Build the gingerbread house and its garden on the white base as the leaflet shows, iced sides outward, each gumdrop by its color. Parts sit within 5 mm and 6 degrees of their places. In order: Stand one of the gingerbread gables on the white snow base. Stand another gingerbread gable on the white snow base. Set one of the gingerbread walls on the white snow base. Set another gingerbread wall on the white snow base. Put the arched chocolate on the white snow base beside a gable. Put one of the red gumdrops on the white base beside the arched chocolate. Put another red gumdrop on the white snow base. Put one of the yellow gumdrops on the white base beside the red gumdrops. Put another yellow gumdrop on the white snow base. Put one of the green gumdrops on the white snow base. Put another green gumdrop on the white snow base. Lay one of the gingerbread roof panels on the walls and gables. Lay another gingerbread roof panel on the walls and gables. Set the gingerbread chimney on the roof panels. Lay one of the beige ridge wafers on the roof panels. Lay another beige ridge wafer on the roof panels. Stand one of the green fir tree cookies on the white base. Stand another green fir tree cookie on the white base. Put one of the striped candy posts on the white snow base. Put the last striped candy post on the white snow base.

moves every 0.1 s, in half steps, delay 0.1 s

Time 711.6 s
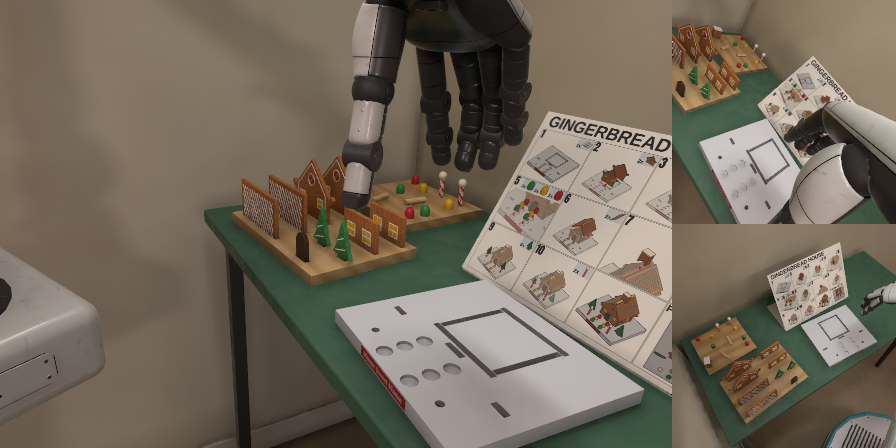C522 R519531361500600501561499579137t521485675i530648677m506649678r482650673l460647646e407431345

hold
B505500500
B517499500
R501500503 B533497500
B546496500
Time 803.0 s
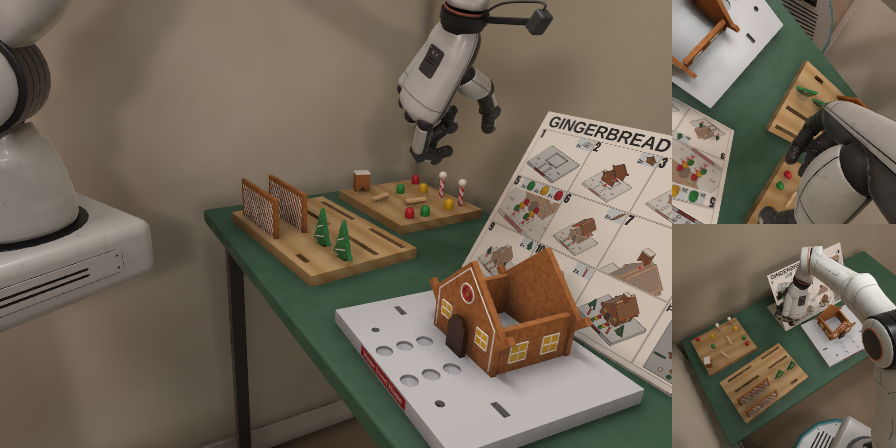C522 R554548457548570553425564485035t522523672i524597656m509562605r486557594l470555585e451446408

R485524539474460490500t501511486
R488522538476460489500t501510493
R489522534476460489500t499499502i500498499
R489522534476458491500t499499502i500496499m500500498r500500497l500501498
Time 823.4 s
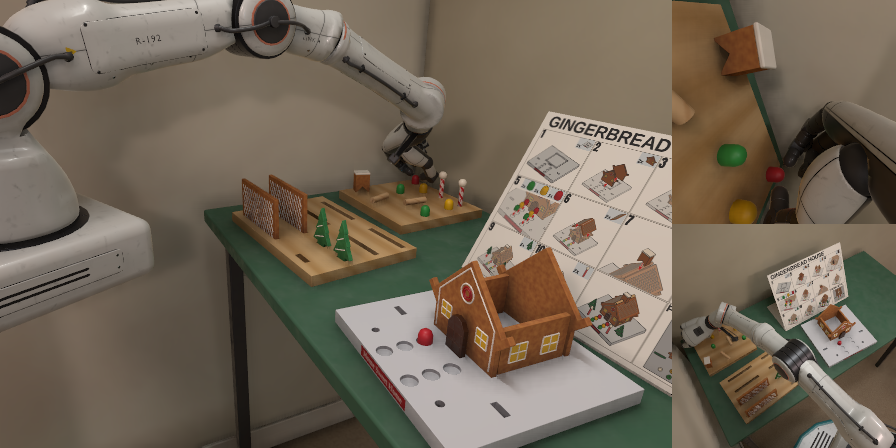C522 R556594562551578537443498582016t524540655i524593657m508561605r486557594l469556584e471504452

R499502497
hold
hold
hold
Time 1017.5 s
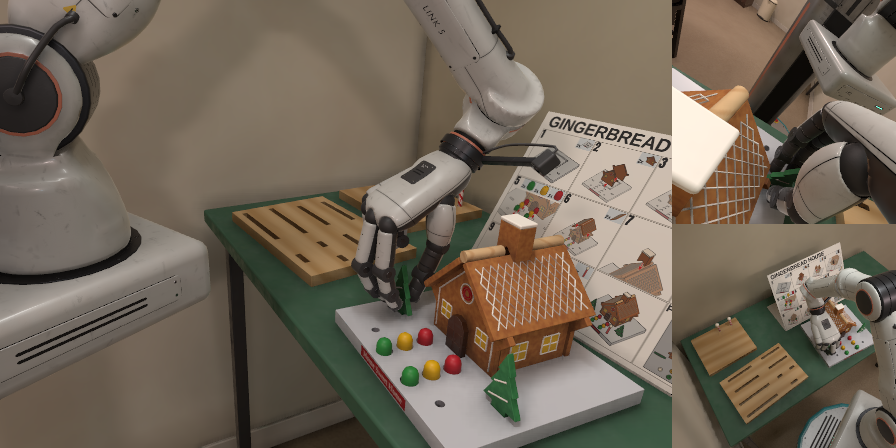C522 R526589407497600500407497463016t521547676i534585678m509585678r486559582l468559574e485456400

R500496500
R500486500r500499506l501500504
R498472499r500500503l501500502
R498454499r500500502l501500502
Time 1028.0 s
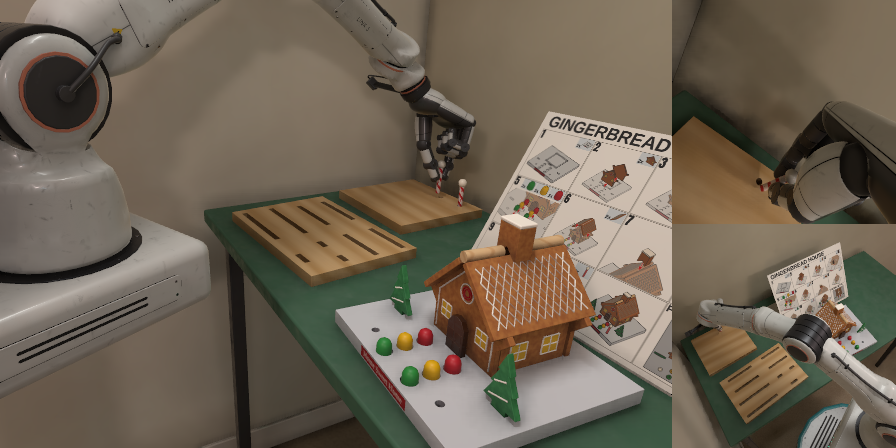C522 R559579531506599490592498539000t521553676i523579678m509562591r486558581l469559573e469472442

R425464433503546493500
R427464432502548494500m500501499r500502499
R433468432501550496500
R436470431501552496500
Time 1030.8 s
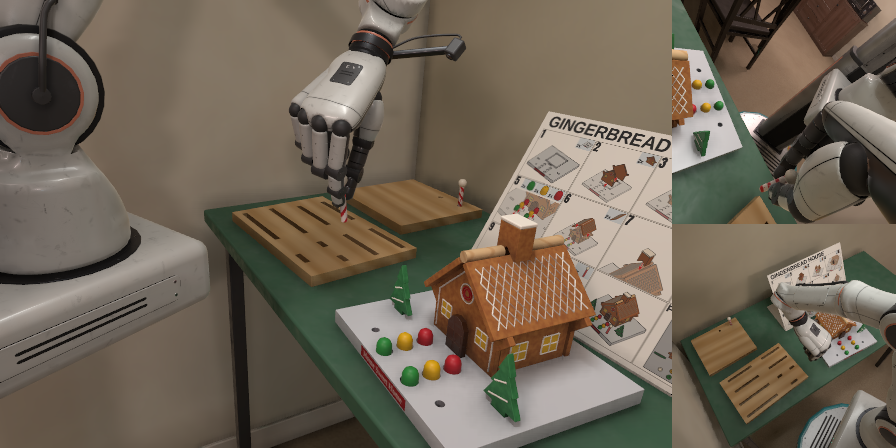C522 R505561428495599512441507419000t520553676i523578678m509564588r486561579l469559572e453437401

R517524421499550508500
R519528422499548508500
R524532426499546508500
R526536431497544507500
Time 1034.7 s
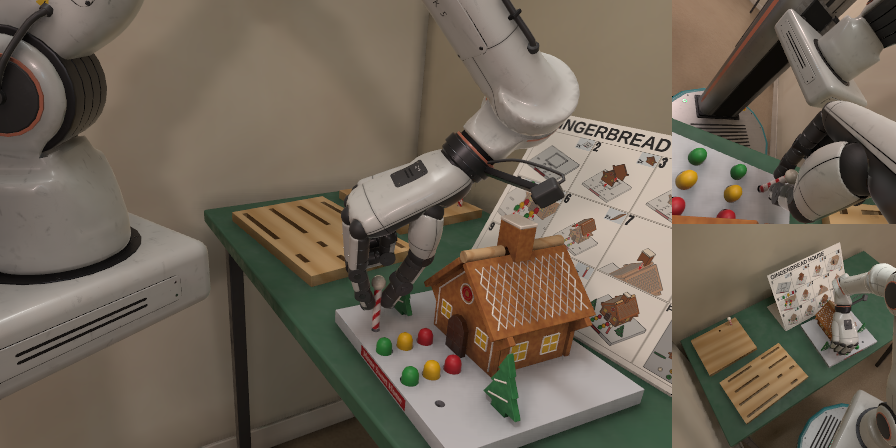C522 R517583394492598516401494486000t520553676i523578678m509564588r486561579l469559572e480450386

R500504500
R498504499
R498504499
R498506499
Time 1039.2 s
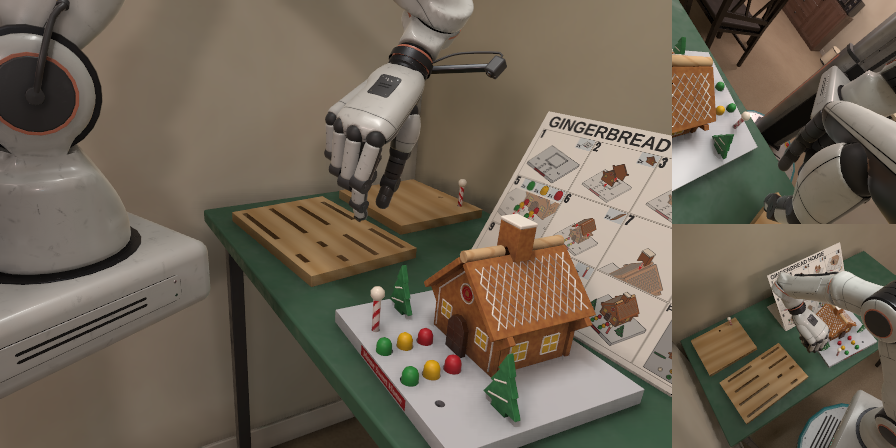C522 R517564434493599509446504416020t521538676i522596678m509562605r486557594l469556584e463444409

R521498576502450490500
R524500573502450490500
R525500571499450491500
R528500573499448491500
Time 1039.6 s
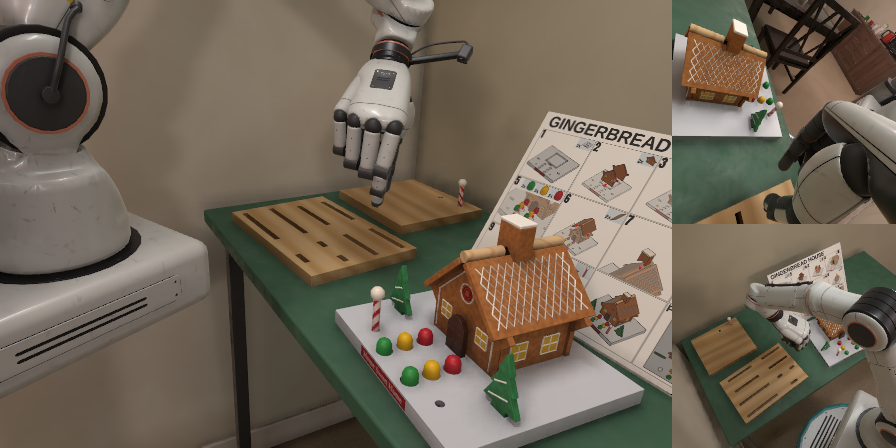C522 R522564451497600506482506402020t521538676i522596678m509562605r486557594l469556584e461447418

R531500571499450491500
R534502570499450491500
R535502571501448492500
R536502569501450492500
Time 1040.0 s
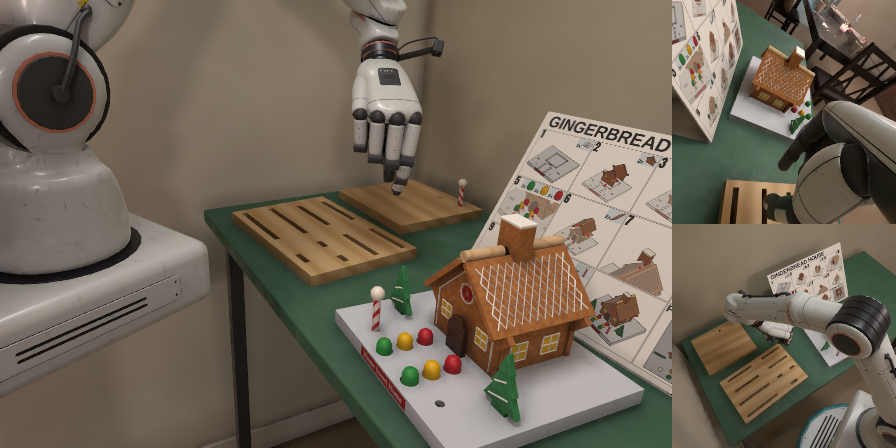C522 R529565467500600503522503402020t521538676i522596678m509562605r486557594l469556584e460451425

R541502567501450492500
R543506567498448493500
R547504569500448496500
R549506568500448496500
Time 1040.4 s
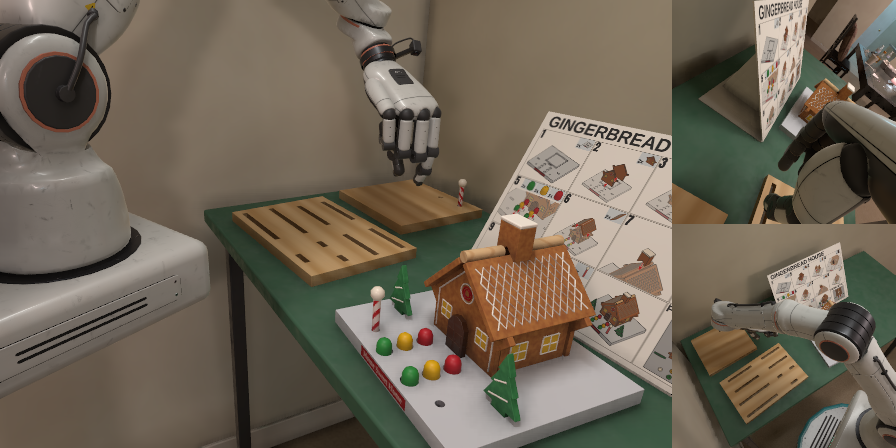C522 R538566482502600502557500418020t521538676i522596678m509562605r486557594l469556584e461455431

R553506569501450496500
R556506568501450498500
R561506570501448498500
R566510569501448498500
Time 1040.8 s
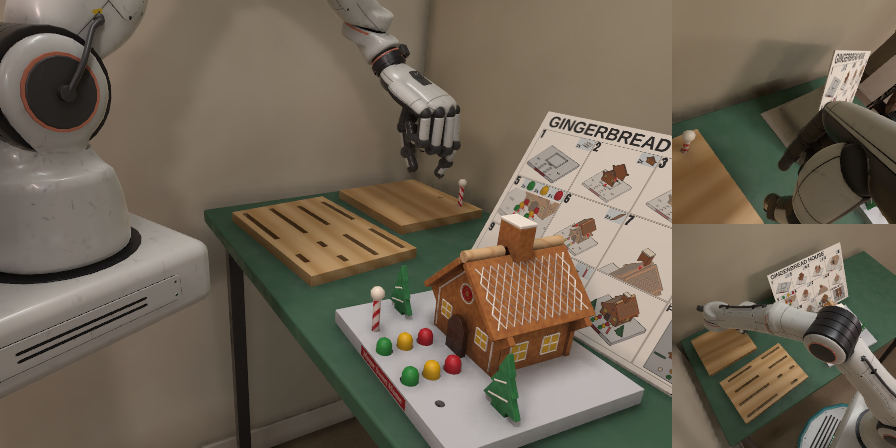C522 R550568498502600501585499447020t521538676i522596678m509562605r486557594l469556584e464461435

R567510568503452499500
R566510563503456499500
R561510553504462501500
R554512544504468501500
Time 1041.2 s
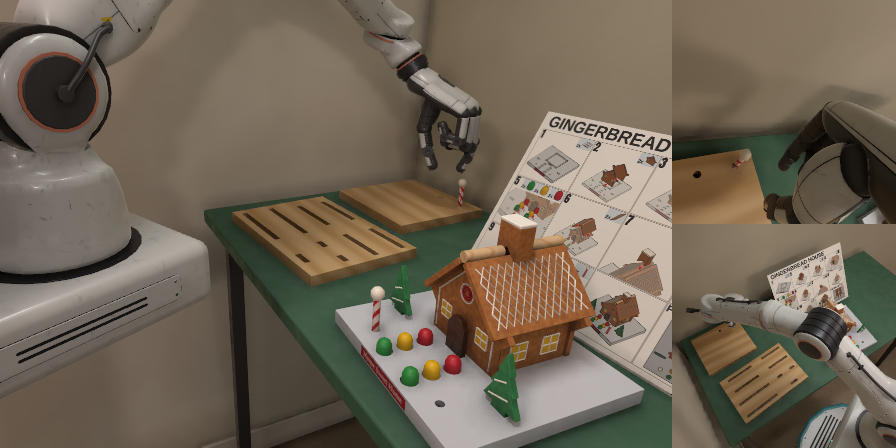C522 R563571514501600499598499480020t521538676i522596678m509562605r486557594l469556584e471470439

R545510534504474500500
R534512523504482500500
R520514510504490500500
R511512500
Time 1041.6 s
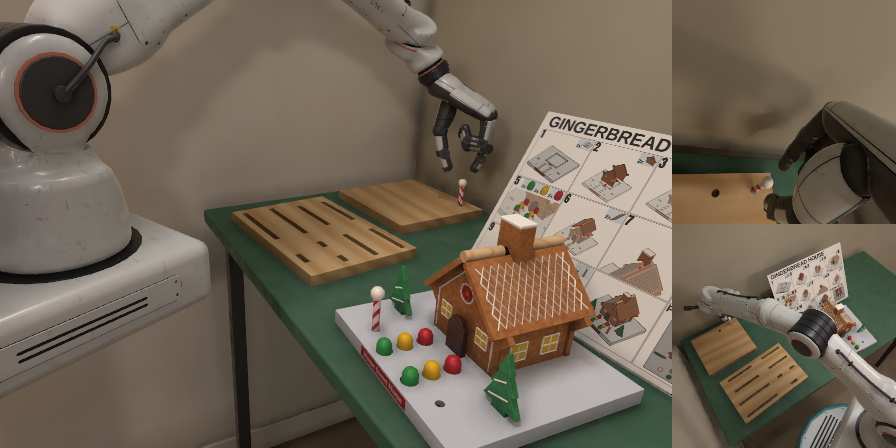C522 R571574522499600500600501498020t521538676i522596678m509562605r486557594l469556584e476477441

hold
R503500497
R501498498
hold
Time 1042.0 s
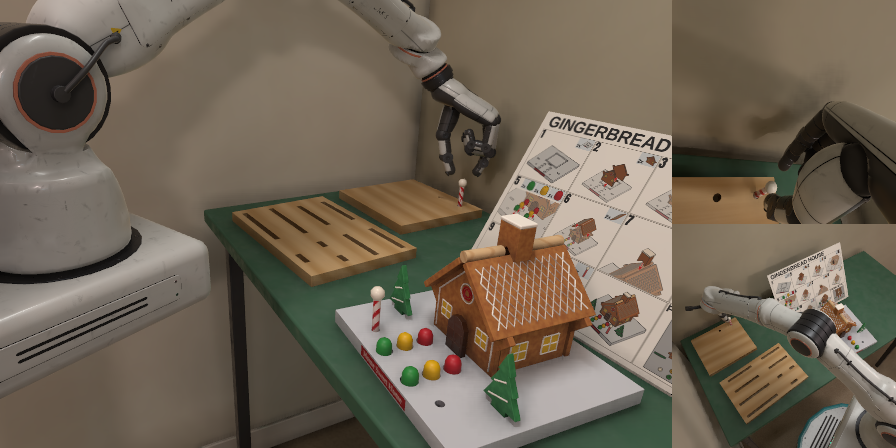C522 R572575522499600501600501498020t521538676i522596678m509562605r486557594l469556584e476478441

hold
hold
R500498496
hold
hold
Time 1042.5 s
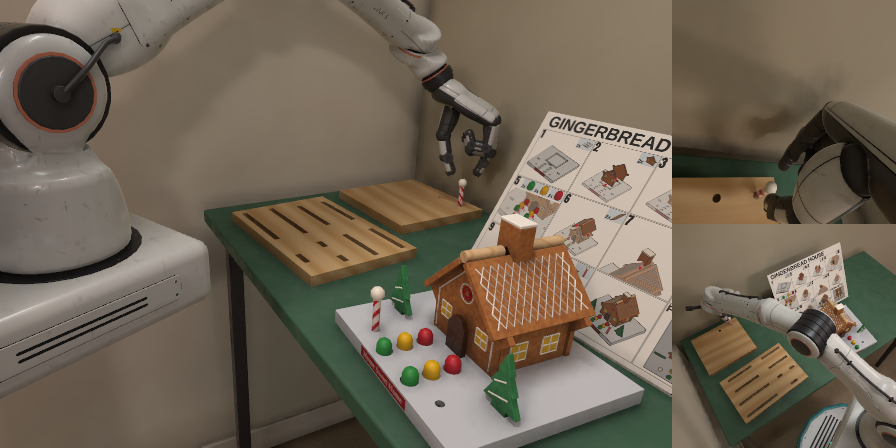C522 R572575521500600501600500498020t521538676i522596678m509562605r486557594l469556584e476477441

hold
R500522496
R500548496
R500556496
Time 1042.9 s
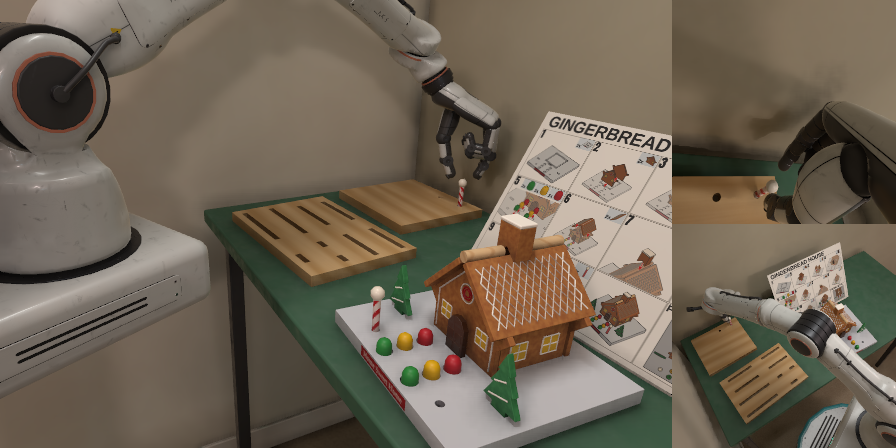C522 R573578521499600501600501498020t521538676i522596678m509562605r486557594l469556584e476478441

R499544497
R499528497
R499516497
R499506497
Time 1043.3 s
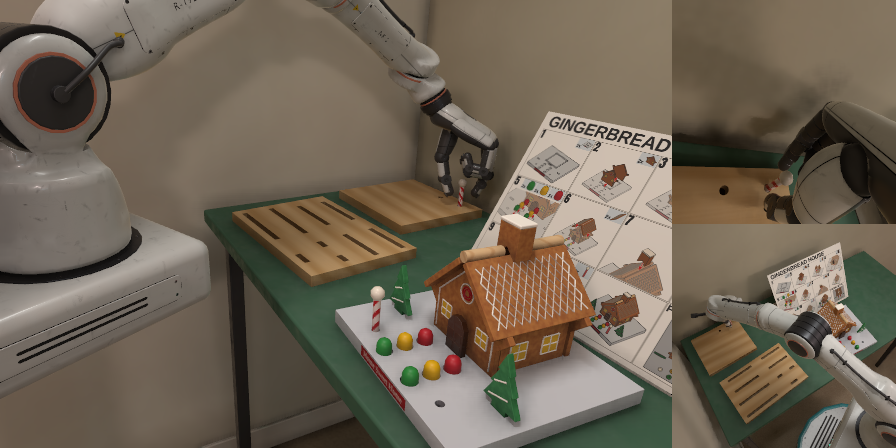C522 R573588521499600501600501498020t521538676i522596678m509562605r486557594l469556584e478482443

hold
hold
Rt501502500i500496500
Rt501505500i500494500
Ri500494500
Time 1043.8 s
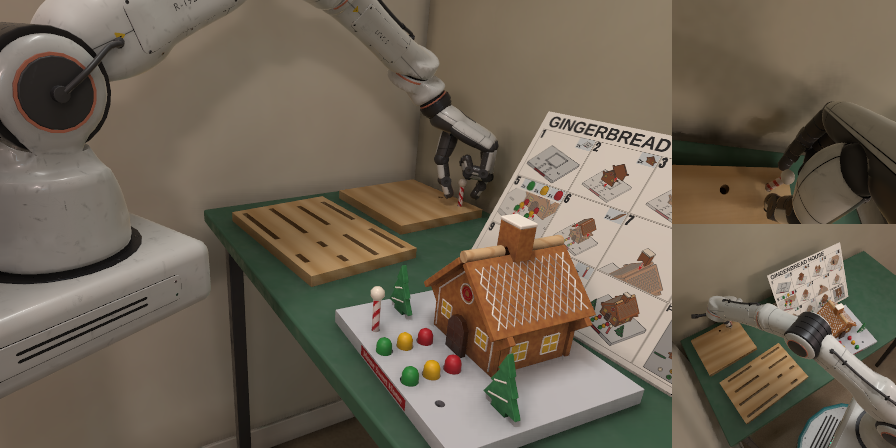C522 R573588521499600501600501498018t521539676i522594679m509562605r486557594l469556584e478482443

Rt500504500i500493499
Rt499503500i500493500
Rt499503500i500494500
Rt500504500i501495500
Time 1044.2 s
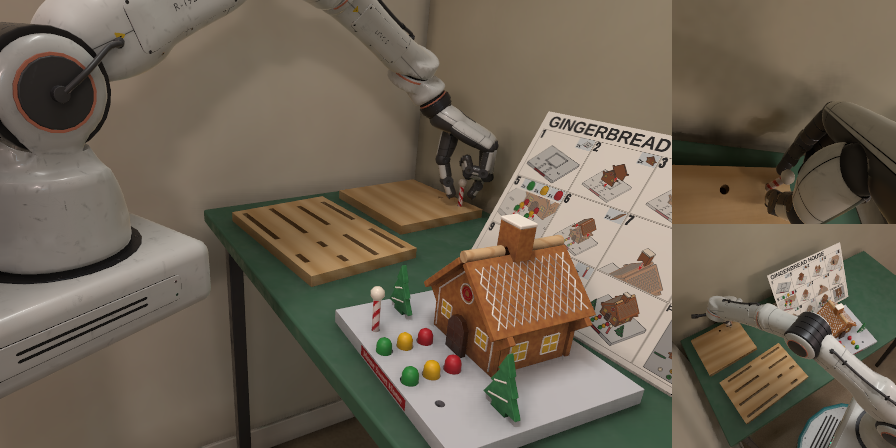C522 R573588521499600501600501498009t522544676i522587678m509562605r486557594l469556584e478482443

Rt500504500i501494500
Rt500504500i501494500
Rt500504500i500494500
Rt500504500i500494500
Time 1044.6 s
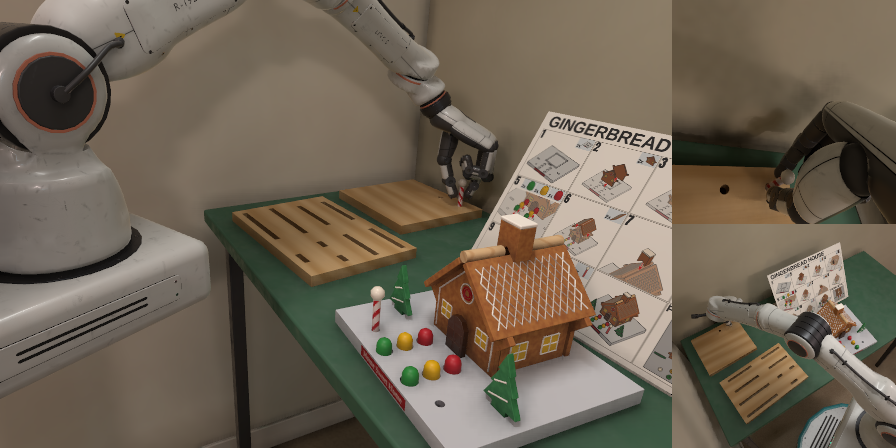C522 R573588521499600501600501498000t521549677i523579679m509562605r486557594l469556584e478482443

Rt500501500i500497499
Rt500506498i501493497m500500498r500500498l501500499
R499500497t501511497i502488495m500499495r500500496l501501496
Rt502516495i502491496r500500496
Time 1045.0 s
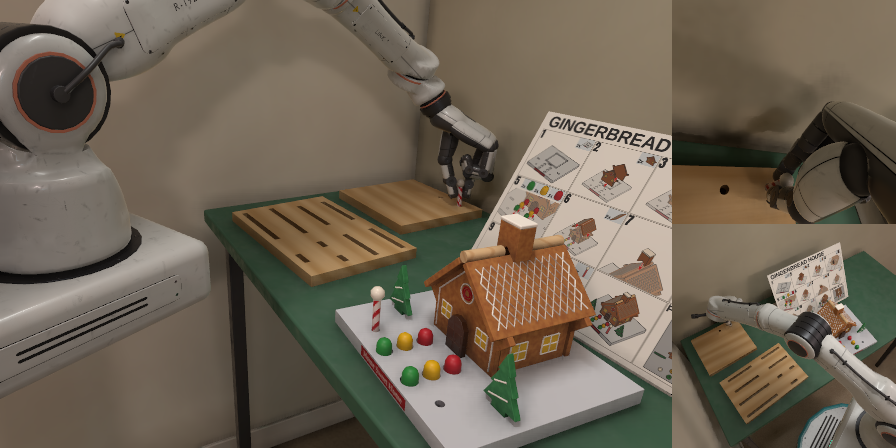C522 R573588521500600501600500498000t521547677i523574678m509562604r486557593l470556584e478482442

Ri501493496m500500495r500500496l501501496
Rt502515495m500500495r500500496l501501497
Rt502515496r500501496l501501497
Rt502511497i502488495m500500496r500501496l500501497
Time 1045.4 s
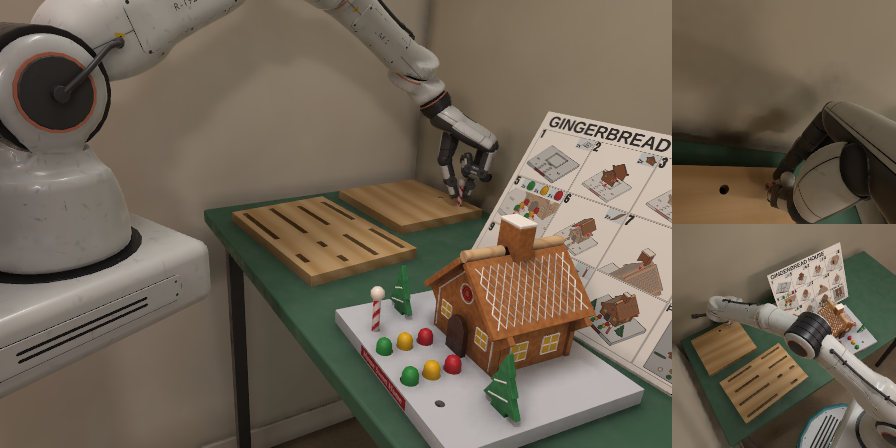C522 R573588521499600501600501498000t521551676i523577678m509561597r486557587l470557579e478482443

R500494500m500500496r500501496l500501497
R500482500
R498468495m500500496r499501496l500501497
R488456481501508496500
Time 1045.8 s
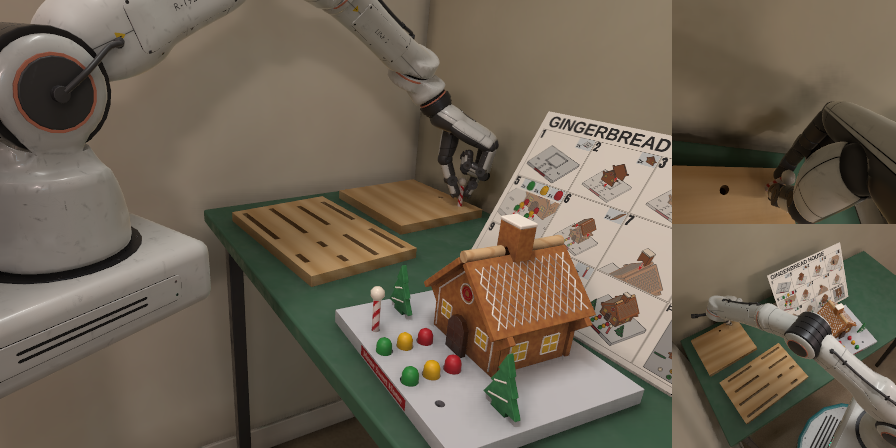C522 R573586521500600501600500498000t521552676i523577678m509562593r486558583l470559575e477481442

R477450464501518492500m500501497r499502498l500501497
R463446446502524490500
R456446428502530490500m500502498r500502499l500500499
R452448418502534490500
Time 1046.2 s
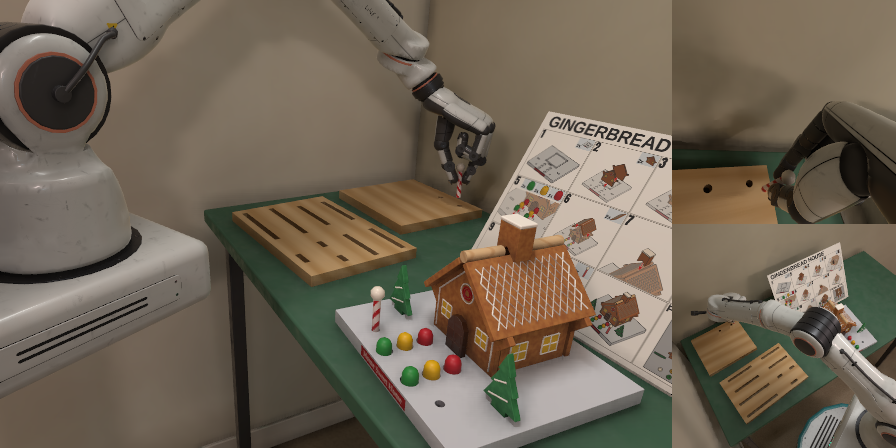C522 R567575512506600503599495484000t521552676i523577678m509563590r486560580l469560572e470466436

R452454418502534490500
R453456414502536490500
R456456411503538491500
R456460411503538491500
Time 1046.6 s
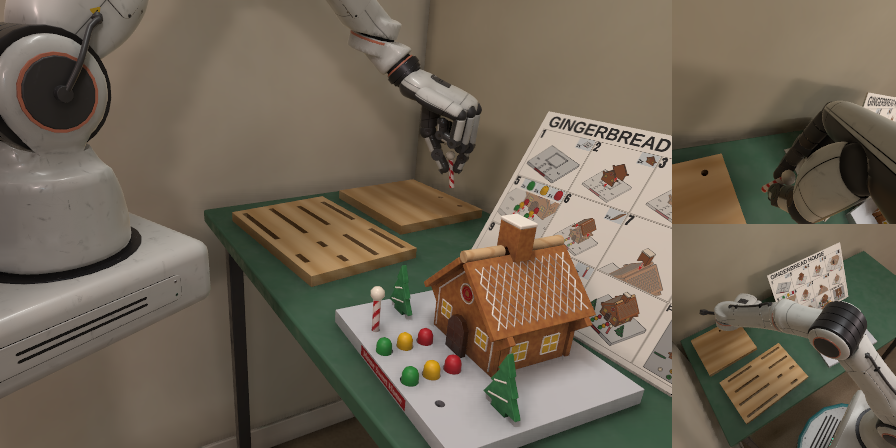C522 R558565494515599504590488459000t521552676i523577678m509564589r486560580l469560572e461452427

R456464411503538491500
R460466408505540491500
R460468406507540494500
R461470404508542496500
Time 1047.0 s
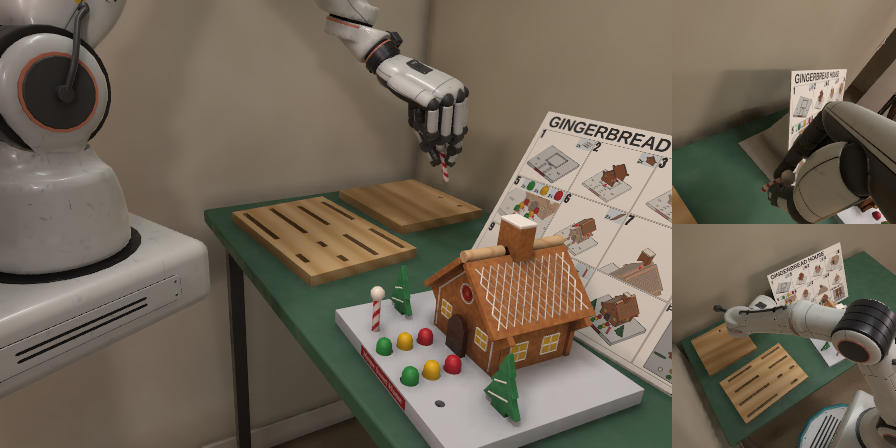C522 R549557474524597505574485434000t521552676i523577678m509564589r486560580l469560572e453444418

R464472403508544496500
R465476404507542498500
R468480403508542501500
R469482399507544503500
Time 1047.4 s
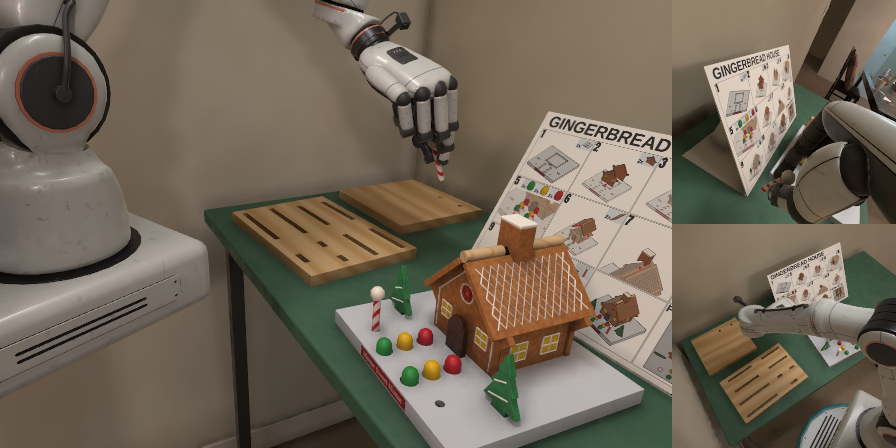C522 R542551454528596504550489414000t521552676i523577678m509564589r486560580l469560572e448438408

R472486398509544505500
R474488398508544507500
R476492399505544508500
R476496397505544510500
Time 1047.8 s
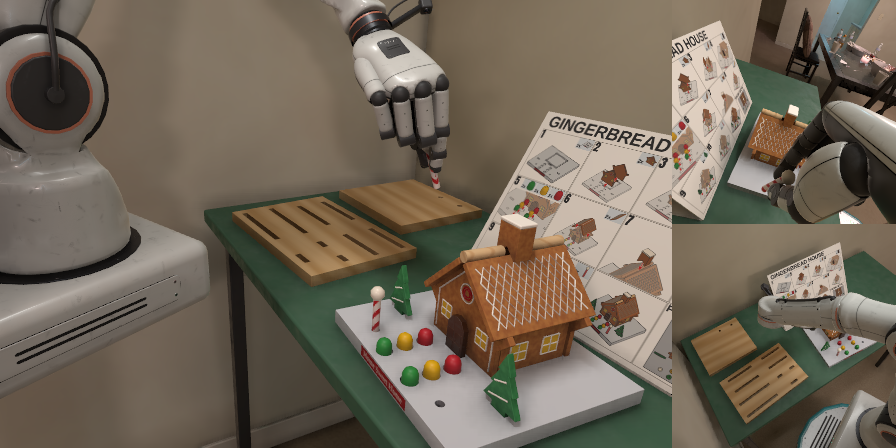C522 R536548432526596503520497402000t521552676i523577678m509564589r486560580l469560572e444435399

R481502397507542511500
R483506396506542513500
R485510396503540514500
R489514398501540515500
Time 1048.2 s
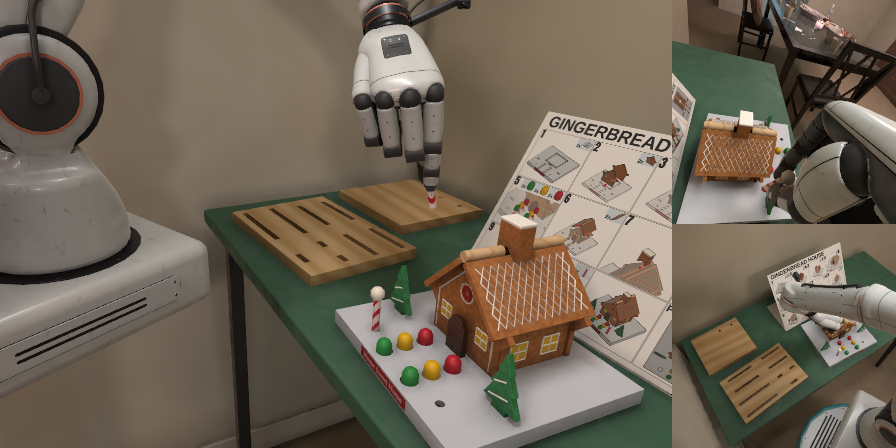C522 R532549409519598501489503401000t521552676i523577678m509564589r486560580l469560572e444434393

R491520398501538515500
R494528402499536515500
R496534402500536513500
R498542403498534512500
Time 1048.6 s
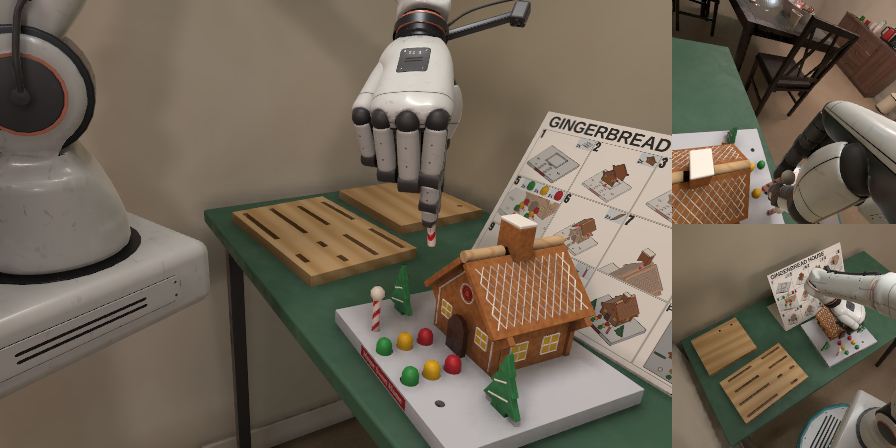C522 R530555388508600499462502408000t521552676i523577678m509564589r486560580l469560572e452435390

R501546406498530512500
R503554418498526512500
R505558429497522509500
R504558444496514505500
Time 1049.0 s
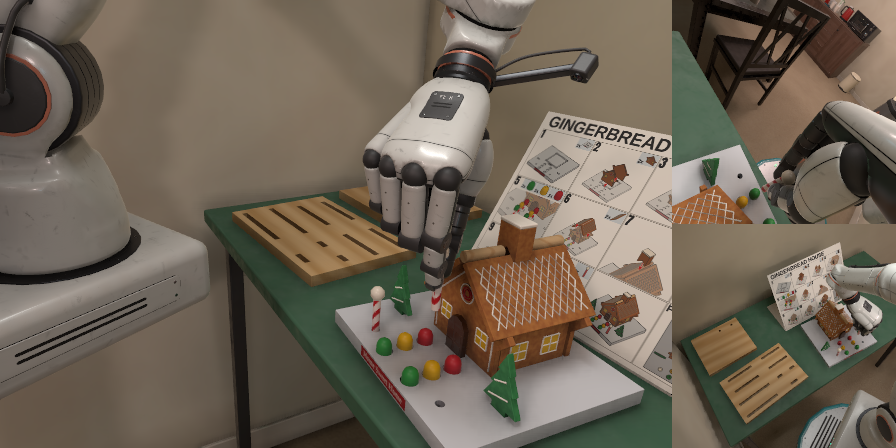C522 R530566368498600499443498418000t521552676i523577678m509564589r486560580l469560572e466441387

R503556458497506501500
R502552473
R501544485
R500532494
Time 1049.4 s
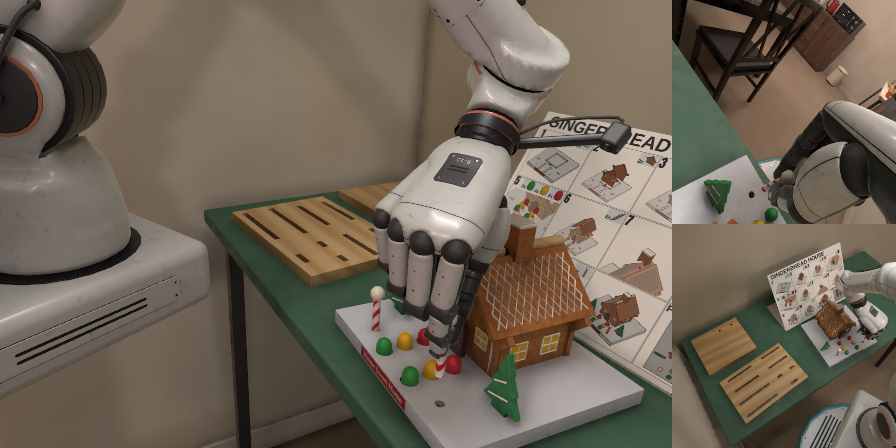C522 R531578360496600498439496421000t521552676i523577678m509564589r486560580l469560572e474446385

R498522499
R497510501
hold
R500498500
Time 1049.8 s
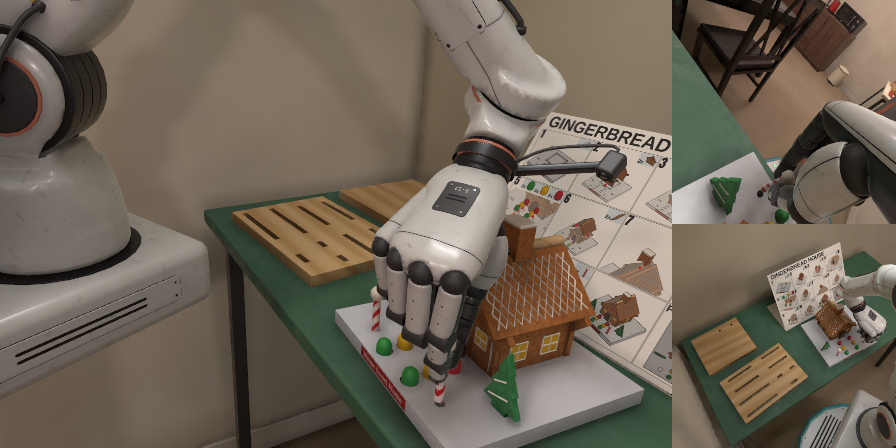C522 R531582360497600497439496421000t521552676i523577678m509564589r486560580l469560572e476447385

hold
hold
hold
R497500501
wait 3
R499500502498500506500
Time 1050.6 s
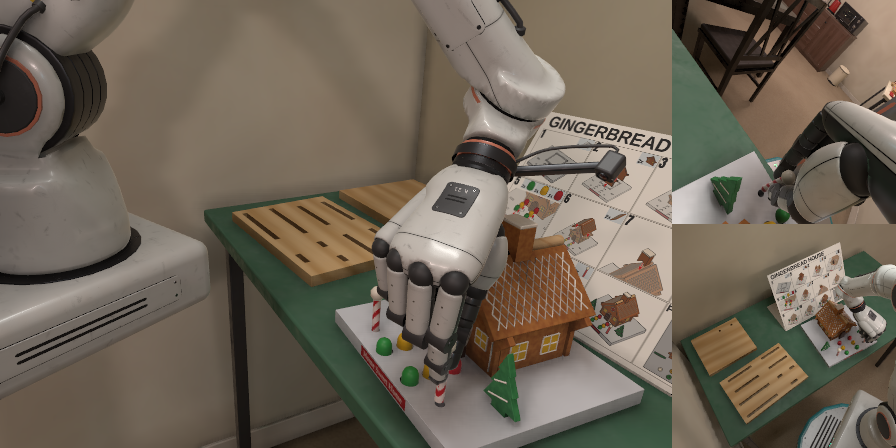C522 R531582360497600497439496421000t521552676i523577678m509564589r486560580l469560572e476447385

R501502503495500513500
R503504503495500513500
R499504502499500508500
hold
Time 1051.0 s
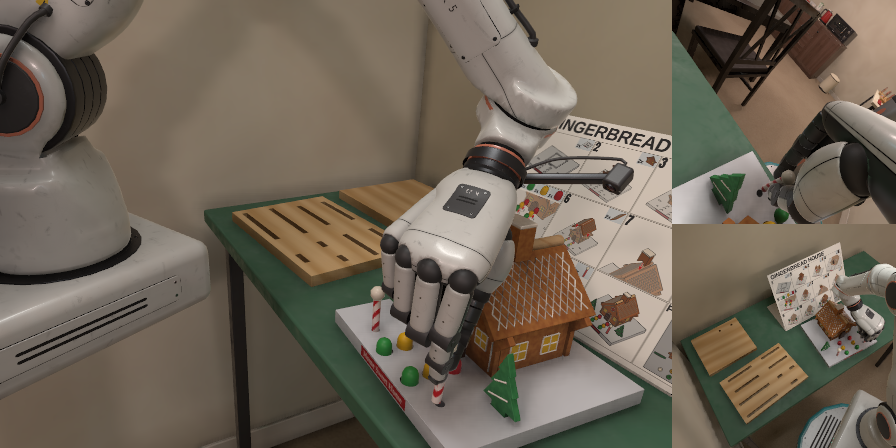C522 R531583360489599495440489421000t521552676i523577678m509564589r486560580l469560572e481450386

R498498499500500500500
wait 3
R499498497
hold
R499502497
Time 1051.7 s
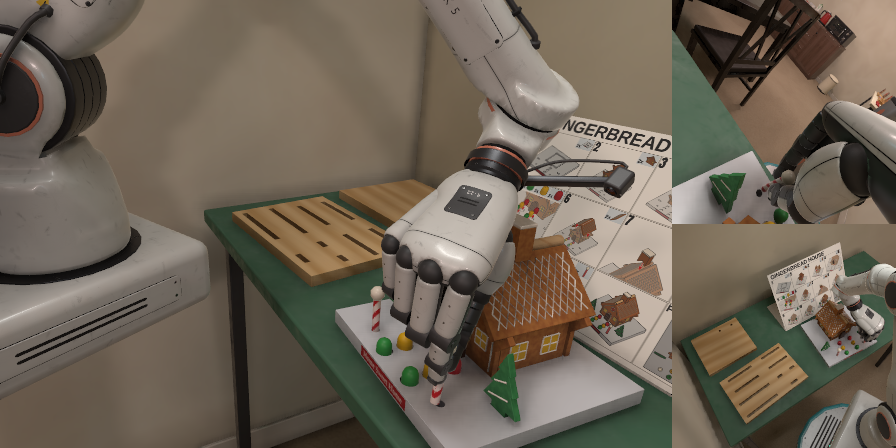C522 R531583360488599495440489421000t521552676i523577678m509564589r486560580l469560572e481450386

R500504500
R500506500
R497506501
R497506501
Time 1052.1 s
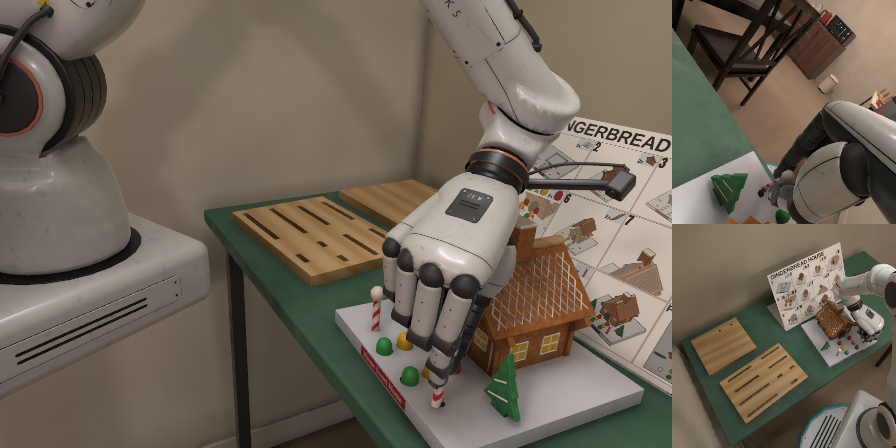C522 R531584360489599495440489421000t521552676i523577678m509564589r486560580l469560572e482451386

R498498499
hold
R498498499
hold
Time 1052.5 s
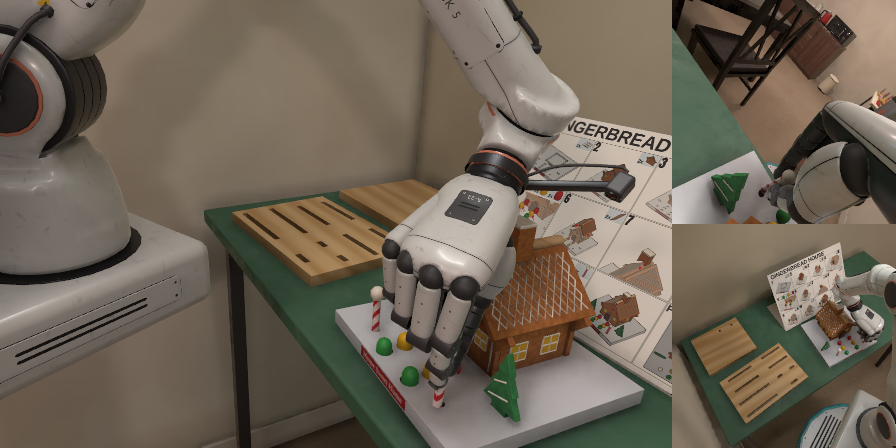C522 R531584360489599495440489421000t521551676i523577678m509564589r486560580l469560572e481451386

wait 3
R497494501
R497492501
R499494504
hold
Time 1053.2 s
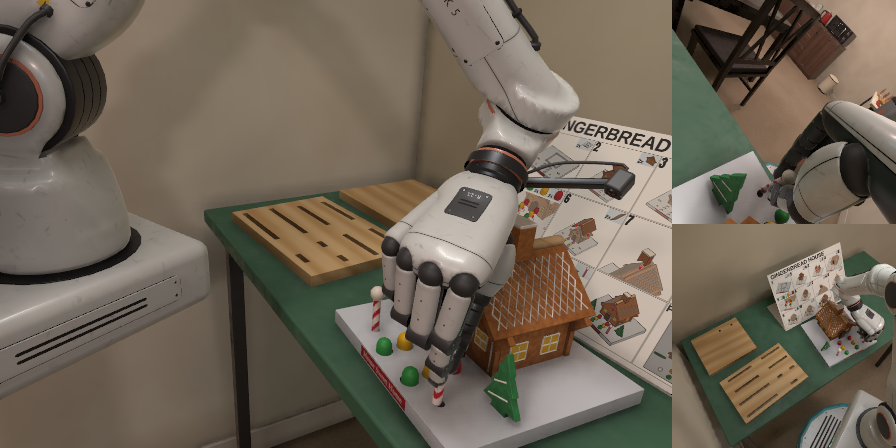C522 R531583360489599495440489421000t521551676i523577678m509564589r486560580l469560572e481451386

R499500502
R498504499
R498506499
R498506499
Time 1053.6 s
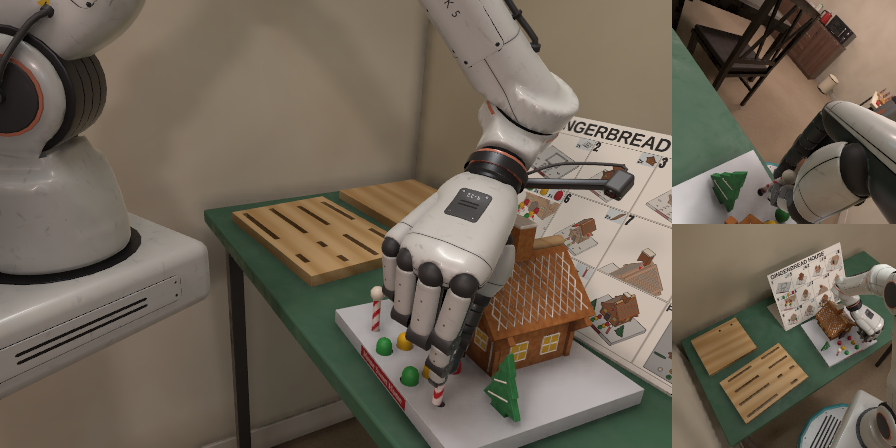C522 R531584360489599495440489421000t521551676i523577678m509564589r486560580l469560572e481451386

R497506501
R497498501
hold
hold
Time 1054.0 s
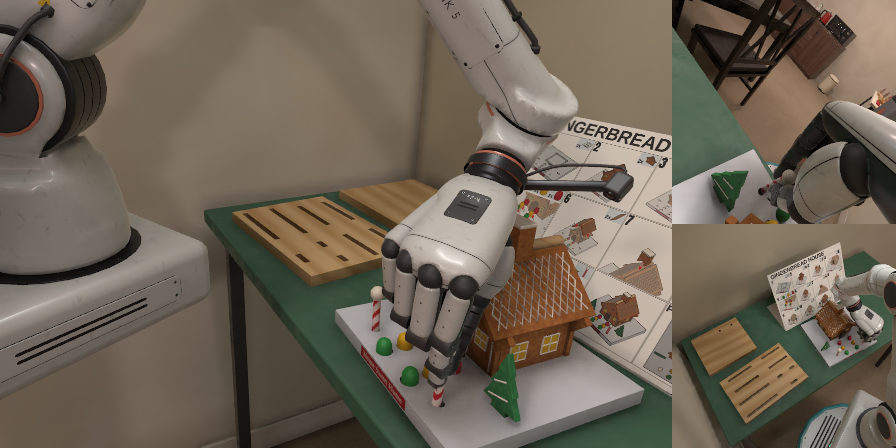C522 R531584360489599495440489421000t521551676i523577678m509564589r486560580l469560572e481451386

hold
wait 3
R498494499
R498492499
R497494501
